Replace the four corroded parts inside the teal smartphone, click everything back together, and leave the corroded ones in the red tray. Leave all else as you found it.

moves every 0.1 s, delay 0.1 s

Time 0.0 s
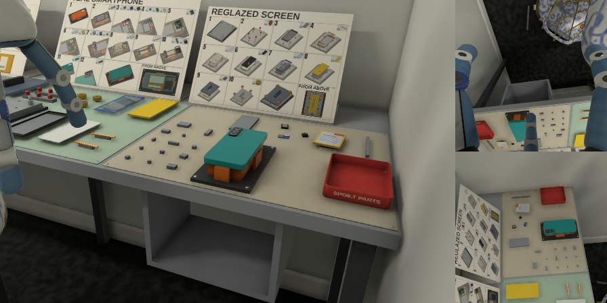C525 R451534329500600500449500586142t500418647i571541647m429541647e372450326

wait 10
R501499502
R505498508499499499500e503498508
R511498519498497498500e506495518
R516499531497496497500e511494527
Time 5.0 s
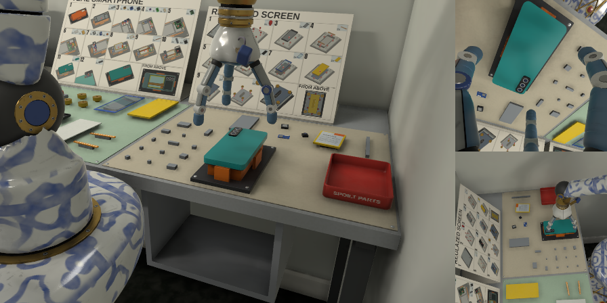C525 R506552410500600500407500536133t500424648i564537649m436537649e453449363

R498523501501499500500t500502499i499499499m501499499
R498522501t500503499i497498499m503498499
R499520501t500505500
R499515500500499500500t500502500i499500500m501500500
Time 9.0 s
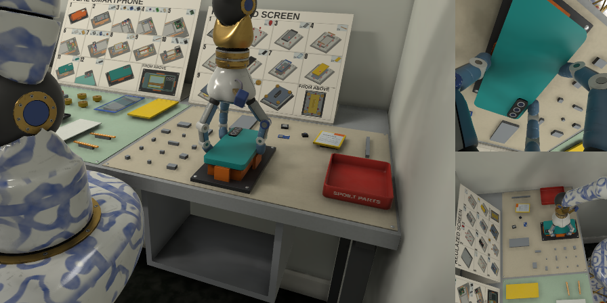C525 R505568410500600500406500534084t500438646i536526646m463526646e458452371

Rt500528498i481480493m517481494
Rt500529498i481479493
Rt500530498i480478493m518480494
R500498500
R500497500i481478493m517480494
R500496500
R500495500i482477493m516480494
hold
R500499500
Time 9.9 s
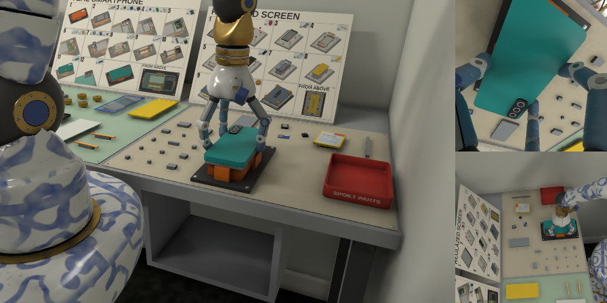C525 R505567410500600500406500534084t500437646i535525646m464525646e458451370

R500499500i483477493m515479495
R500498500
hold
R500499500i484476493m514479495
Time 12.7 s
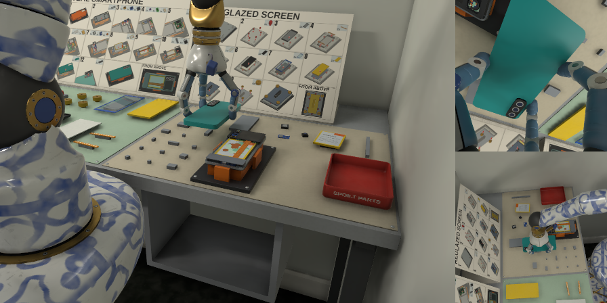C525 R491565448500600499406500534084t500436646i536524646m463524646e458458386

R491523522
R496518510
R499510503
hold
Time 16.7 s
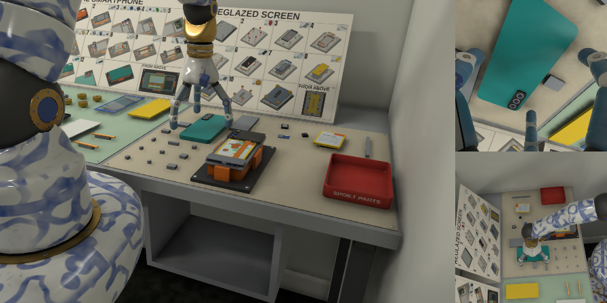C525 R487573457500600500406499534130t500427647i563537647m437537647e458464396

R500496499
R501494498t500501500i498498500m502499500
R502493497t500501501i496498501m503498501
R503492496t500508501i489493502m511494502
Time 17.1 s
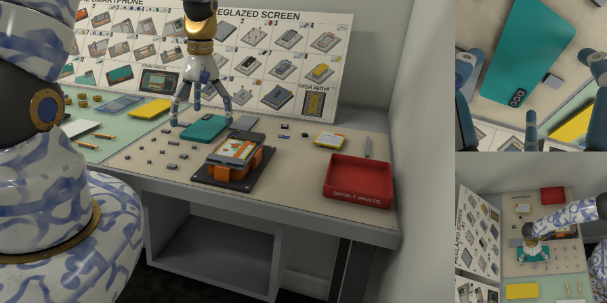C525 R488571456500600501406499534128t500427647i562536647m437536647e458463395

R505492494t500503500i497498500m503498500
R506492492t500503499i497499499m502499499
R508493491t500501499i500500499m500500499
R509493490i497499499m502499499
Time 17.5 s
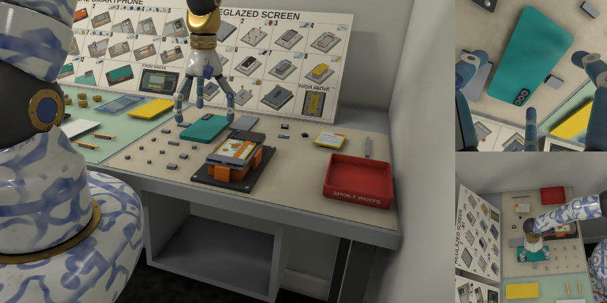C525 R490567453500600500406499534117t500432647i557533647m443533647e458461393

R509493488t500503500i497498500m503498500
R510494487t500505500i496498500m503498500
R511495486i497498500m504498500
R511496486t500504500i496497500m503498500
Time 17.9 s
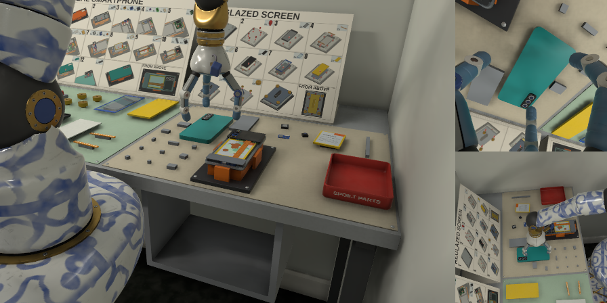C525 R494565448500600501406499534110t500436647i553531647m445532647e459459389

R512496485t500503500i496498500m503498500
R512496485t500505500i496497500m504498500
R512497485t500503500i496498500m504498500
R512498485t500505500i496497500m504498500
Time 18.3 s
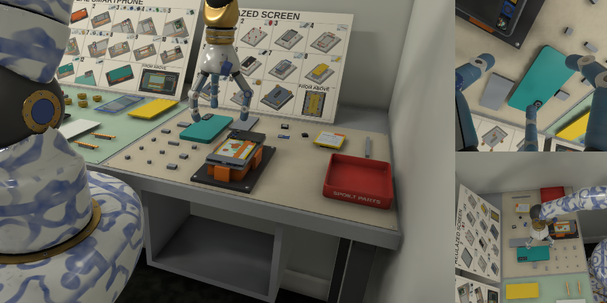C525 R499563441500600501406499534100t500441647i549528647m449529647e460457385

R512498485t500503500i496498500m504498500
R512498485t500505500i495498500m504498500
R512498485t500503500i496498500m504497500
R512499486t500505500i496497500m504497500
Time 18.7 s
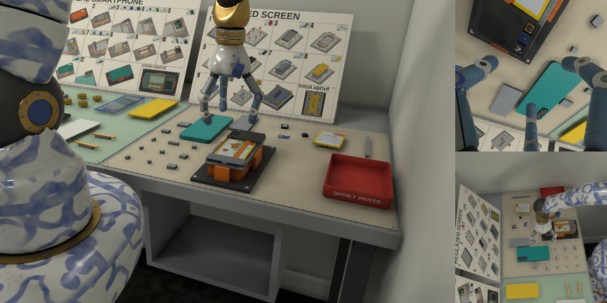C525 R505562435500600501406499534090t500445647i544526647m454527647e461456382

R511499486t500508500i496498500m504497500
R511499487t500506500i496497500m504498500
R511500487t500505500i496498500m504498500
R510500488t500505500i496498500m504498500
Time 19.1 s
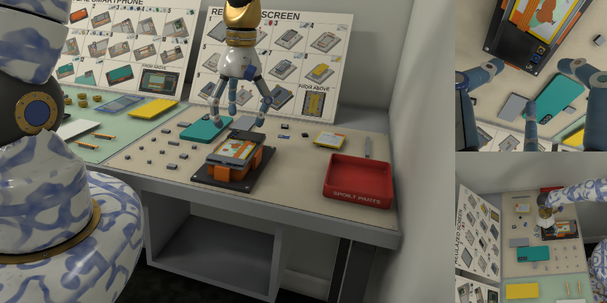C525 R510562429500600501406499534078t500453647i540523647m458524647e462456379

R509500489t500505500i496498500m504497500
R508501489t500505500i496498500m504497500
R507501491t500505500i496497500m504497500
R506501492t500505500i496497500m505498500
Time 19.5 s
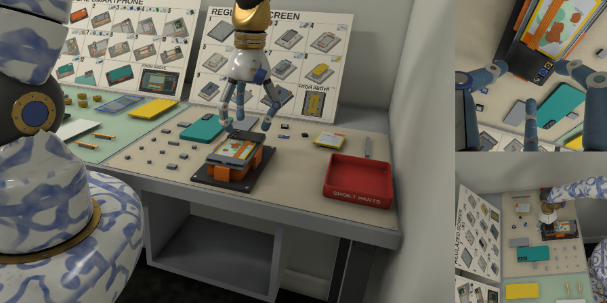C525 R514562424500600501406499534068t500458647i536521647m462521647e464455377

R505501494t500505500i496497500m505498500
R504501495t500505500i496498500m505498500
R503501497t500504500i496498500m505497500
R501501498t500505499i494497498m507496498
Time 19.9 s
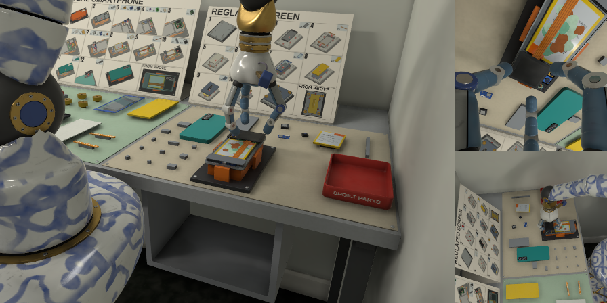C525 R516563421500600500406499534057t500464647i532518647m468519647e464455377

R500501499t500501500i498499500m502499500
hold
hold
R500502500
R500504500
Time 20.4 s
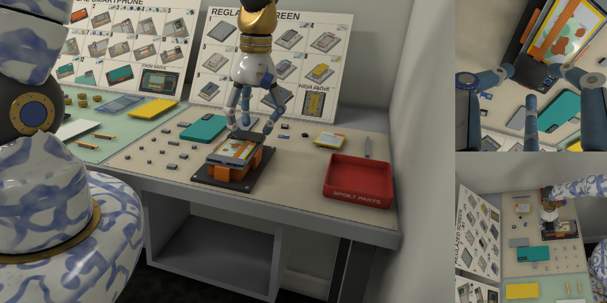C525 R516563421500600500406500534051t500466646i529517647m471517647e465455377

R500504500
R500503500
R500503500
R500503500
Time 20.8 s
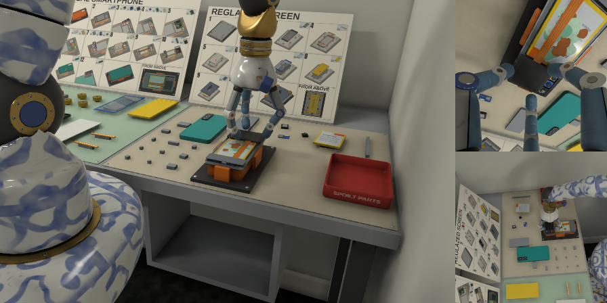C525 R516565421500600500406500534051t500466646i529517647m471517647e465456377

R500502500
R500501500t500503500i498499500m503498500
Rt500508500i493496500m508495500
Rt500507500i495497500m505497500
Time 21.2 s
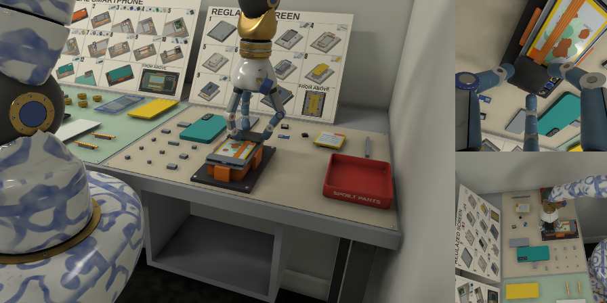C525 R516566421500600500406500534050t500467647i529516646m472517647e466456378

R500501500t500505499i493496498m507496498
Rt500507498i489494497m511494496
Rt500508497i488493496m511493496
Rt500507498i487493496m512493496
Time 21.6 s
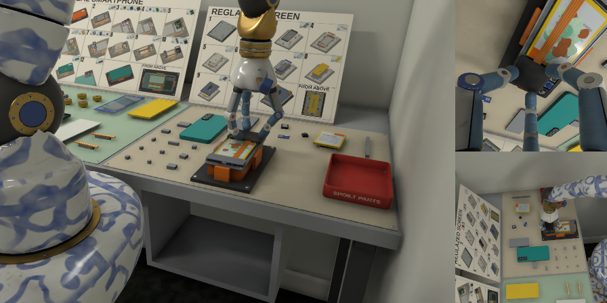C525 R516566421500600500406500534042t500473646i527514647m474514647e466456378

R500501499503499499500t500508497i486493495m513493495
R500501498506499498500t500509497i485492494m514492494
R500500498507500498500t500510496i484491494m516492493
R500500499506501498500
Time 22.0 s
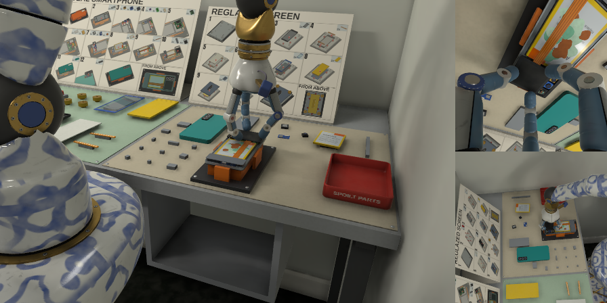C525 R516566421501600505406500533041t500473646i526515646m474513648e465455376

R500500499507501498500
R500499499508500498500
R500499499507500498500
R500500499505500498500t500510497i485492495m516493493
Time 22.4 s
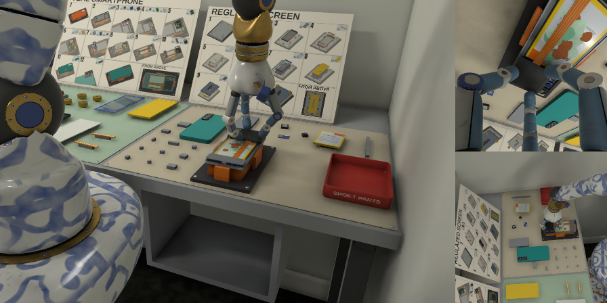C525 R516565420504599513406499534041t500473646i525514646m474513647e463453372

R501501501499500500500t500506498i489495497m512495495
R501501503493500503500t500499500i498500500m503500498
R502502503490500504500t500494501i503503501m498504500
R502502503490501503500t500495501i502502501m499503500
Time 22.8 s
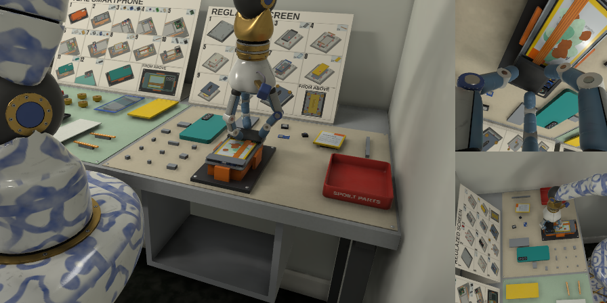C525 R516565420502600508406499534041t500472646i526514646m474513647e464454373

R500500501493503502500t500490501i507505501m494506500
R499499500497507501500t500496500i504503501m497503500
R499497499500517500500t500493500i508505500m494504500
R499496498500527499500t500499500i502501500m498501500
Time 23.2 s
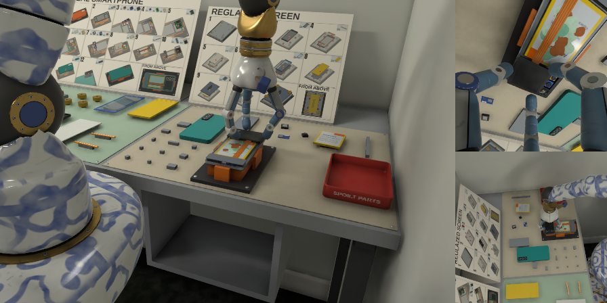C525 R516565421499600500409499542055t500464647i531518647m470518647e465456377

R498496496499535499500t500494500i505503500m494503500
R497496496498541499500t500498500i501501500m498501500
R496497496498545499500t500493500i505503500m494503500
R496497495498547499500t500498500i502501500m498501500
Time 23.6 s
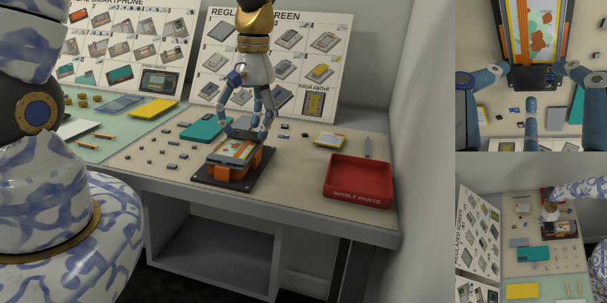C525 R515563419501600498446502584064t500460647i535520647m466520647e462455377

R497497494498546500500t500494500i506503500m494503500
R497497495498543500500
R497498496498536500500
R497499496499528500500
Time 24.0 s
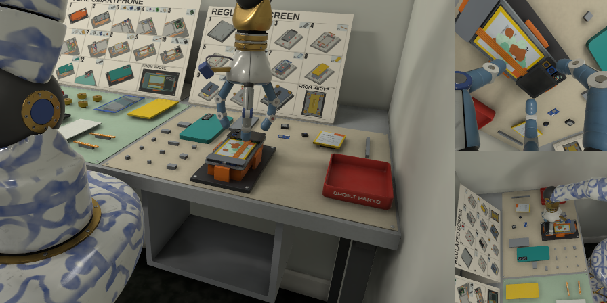C525 R513562417499600496511504599075t500454647i540523647m461523647e460455378

R498501497500518500500
R499501498500508501500
R500501499500503501500
hold
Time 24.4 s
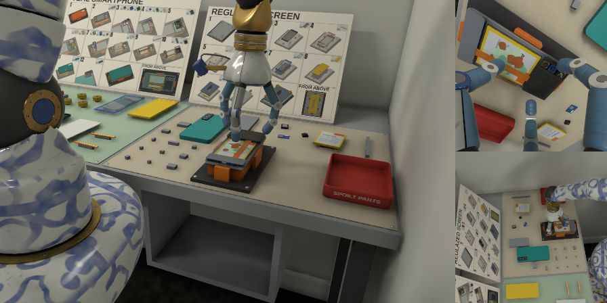C525 R512562416497600496534505594077t500454647i541523647m460523647e459455378

hold
hold
R500502500499500499500
R499504501
R499504501500501499500
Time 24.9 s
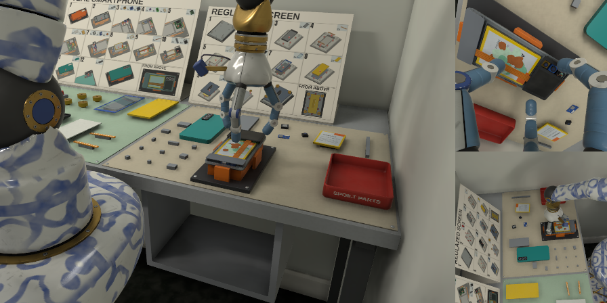C525 R512563416498600495534505594077t500454647i541523647m460523647e459455379

R500504500
R500503499500500500500e499501505
R500503500
R500502500
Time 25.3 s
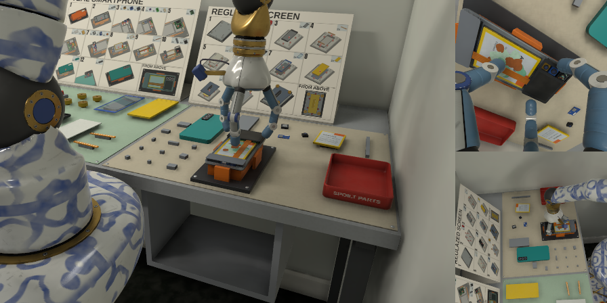C525 R512565416498600495535505594077t500454647i541523647m460523647e459455380

R500501500
hold
R500500500t500503500i497499500m503499500
Rt500505500i496498500m504498500
Rt500505500
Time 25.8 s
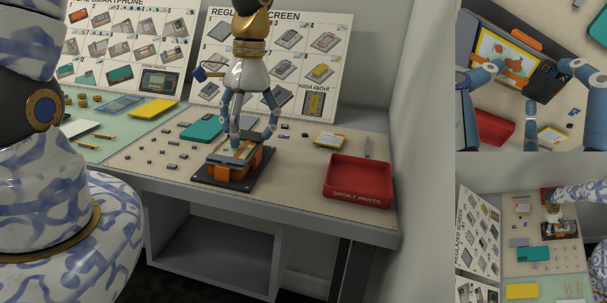C525 R512565416498600495535505594076t500454647i540523647m460523647e459455381

Rt500505500i500500499m500501500
Rt500502499i497499499m503499499
Rt500505499i492496499m508496499
Rt500506499i490495499m510494499
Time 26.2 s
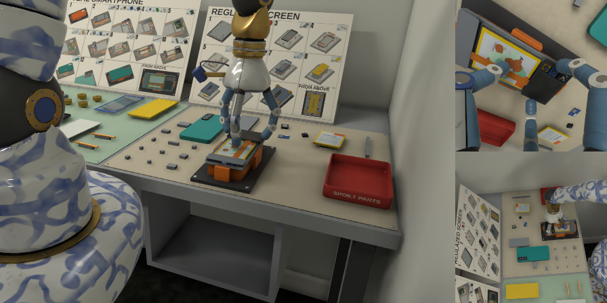C525 R512565416498600495535505594070t500460646i539522646m461522646e459455381

Ri491495499m509495499
hold
Rm509496498
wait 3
R499499499
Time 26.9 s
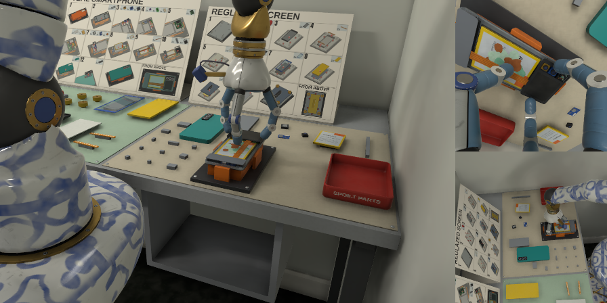C525 R512565416499600496535505594064t500465646i538520646m463520646e459455381

R499498499
R500497499
R500495500
R500494500
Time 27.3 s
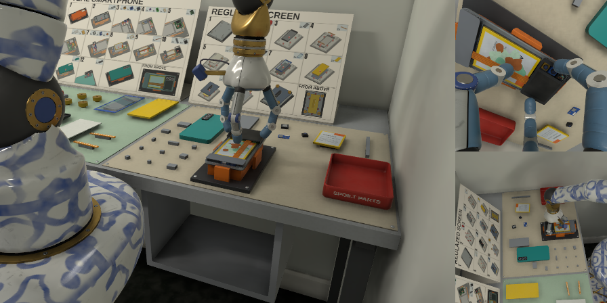C525 R512564416498600495535505594063t500465646i538519647m463519646e459455380

R500495500
R500497500
hold
hold
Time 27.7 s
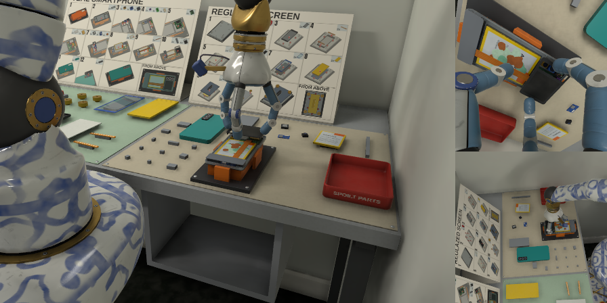C525 R512562416498600495535505594062t500465646i538519647m463519646e458454379

hold
hold
hold
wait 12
R507495505
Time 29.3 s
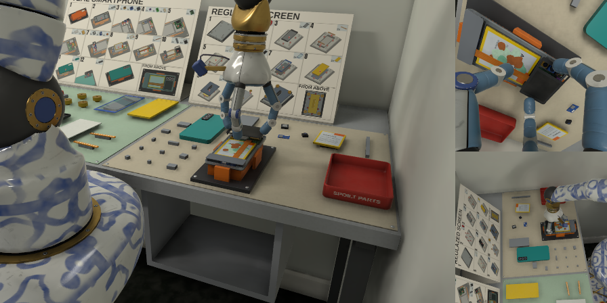C525 R512562416498600495535505594062t500465646i538519647m463518646e458454379

R516491510499500501500
R528495518497500501500
R538502524497499501500
R540513525497499502500
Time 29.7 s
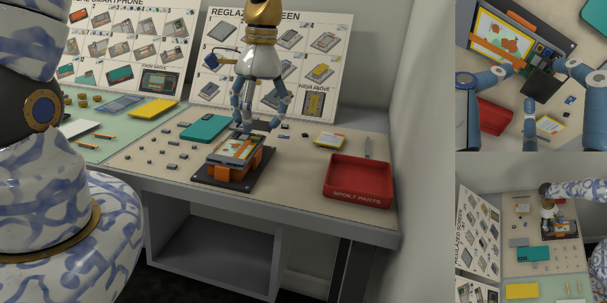C525 R519560420497600493535507593062t500465646i538518647m463518646e462458385

R536523521497500502500
R523526513
R510522504500500500500
R503512500
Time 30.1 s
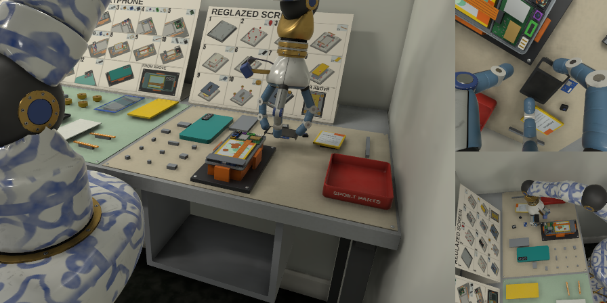C525 R534568429494599488534513593062t500465646i538518647m463518646e475471397

R501504500
hold
hold
R500500500
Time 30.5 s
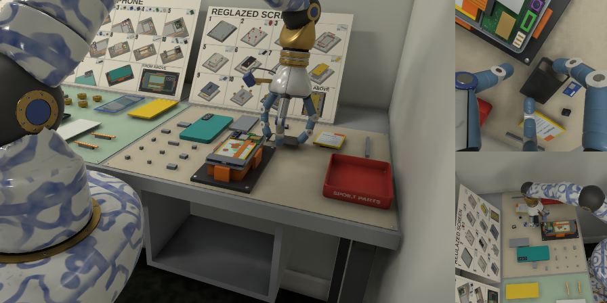C525 R535572429494599489534513593062t500465646i538518647m463518646e476473398

R500502501499500500500
R500504501
R500504500
R499503499
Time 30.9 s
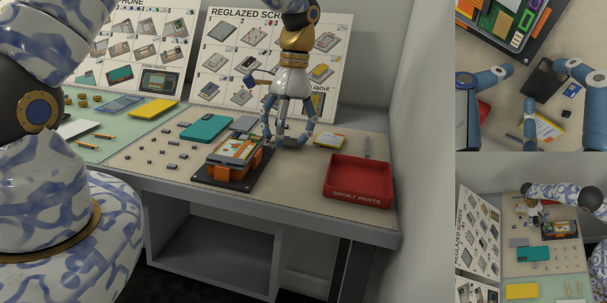C525 R535573429494599488534514593062t500465646i538518647m463518646e477473399

R499502500
R500501500
Rt500497500i494500499m506500499
Rt500492501i499503500m501503500
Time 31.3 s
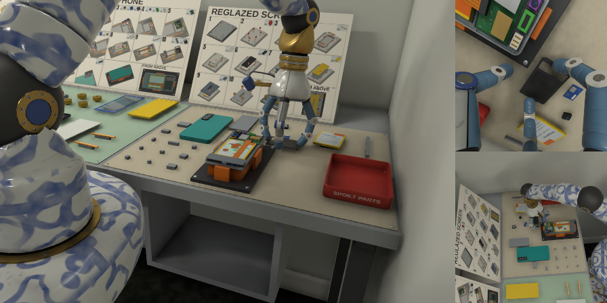C525 R534574429494599488534513593062t500465646i538518647m463518646e477474399

R500500500t500488501i503505500m497505500
Ri503505500m496505501
Rm496504500
Rm498502500
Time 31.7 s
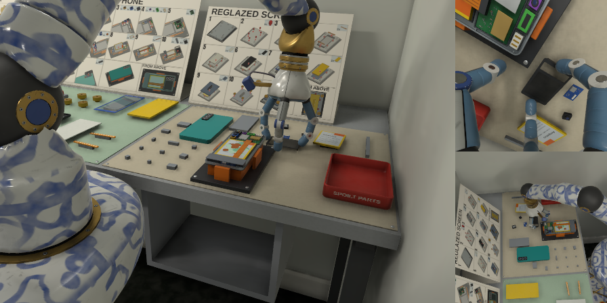C525 R535574429494599488534513593075t500454647i540523647m460523647e477474399

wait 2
R500497500
R500495500
R500494500
R500494500
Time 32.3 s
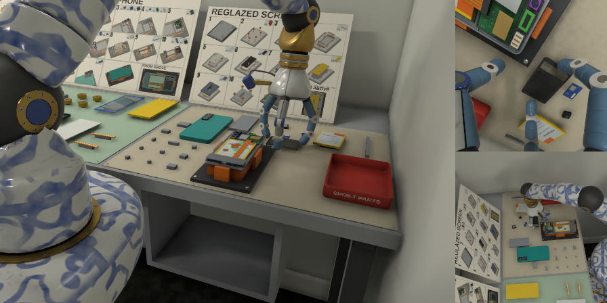C525 R535573429494599488534513593078t500453647i540524647m459524646e477473399

R500494500
R500495500
R500495500
R500496500
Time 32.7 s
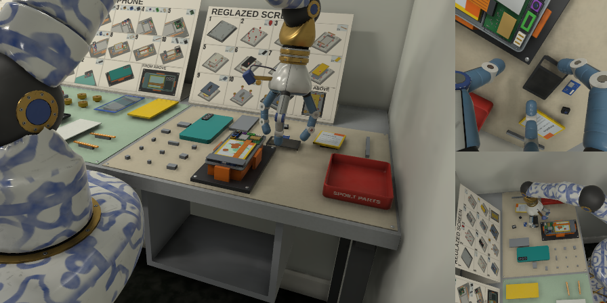C525 R535570429494599488534513593078t500453647i540524647m459524646e476472398

hold
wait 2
Rt500496501i503502501m497501501
Rt500486503i512507503m488506503
Rt500474502i523513502m478513502
